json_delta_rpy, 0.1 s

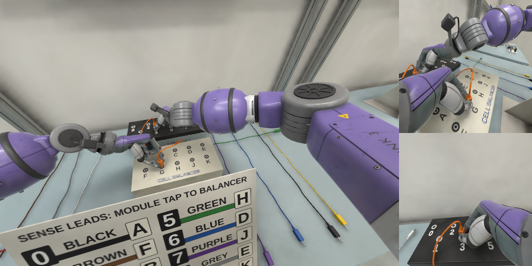R 573 179 119, 1 64 -76, 100 0 1, 0, tips 17 36 124, 16 58 125, 7 45 63, -10 43 56. L 390 132 129, -32 -56 -77, -87 50 -1, 0, tips 18 -36 124, 16 -58 125, 7 -44 63, -10 -43 56. Base. Head 0 46. Camera 148 -1 509, 70 0 -72, 0 -100 0

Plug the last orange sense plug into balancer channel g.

{"right": {"position": {"x": -0.1, "y": -0.4, "z": -3.8}, "thumb": {"thumb_x": -1.4, "thumb_y": -0.3, "thumb_z": 0.1}}, "left": {"position": {"x": -0.3, "y": 0.3, "z": -2.5}}}
